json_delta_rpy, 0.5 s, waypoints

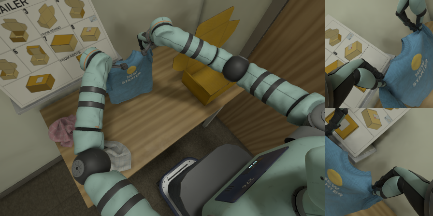R 669 -84 330, 8 0 -100, 100 0 8, 0, tips 11 33 105, 18 40 105, 3 42 106. L 670 100 331, 8 -2 -100, -96 26 -9, 0, tips 13 -33 105, 18 -43 106, 4 -41 105. Base. Camera 196 194 897, 32 -28 -91, -60 -80 3

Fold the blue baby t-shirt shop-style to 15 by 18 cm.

{"right": {"position": {"x": 5.3, "y": 0.9, "z": -2.7}, "rotation": {"roll": 0.0, "pitch": -0.5, "yaw": 0.0}, "thumb": {"thumb_x": 7.8, "thumb_y": 40.3, "thumb_z": -26.3}, "index": {"index_x": -4.3, "index_y": -25.8, "index_z": -16.9}, "middle": {"middle_x": 1.1, "middle_y": -15.8, "middle_z": -9.6}}, "left": {"position": {"x": 5.4, "y": -0.4, "z": -2.4}, "rotation": {"roll": 0.0, "pitch": -0.3, "yaw": 0.0}, "thumb": {"thumb_x": 6.6, "thumb_y": -42.3, "thumb_z": -27.4}, "index": {"index_x": -4.0, "index_y": 29.5, "index_z": -18.2}, "middle": {"middle_x": 1.0, "middle_y": 13.1, "middle_z": -8.6}}}
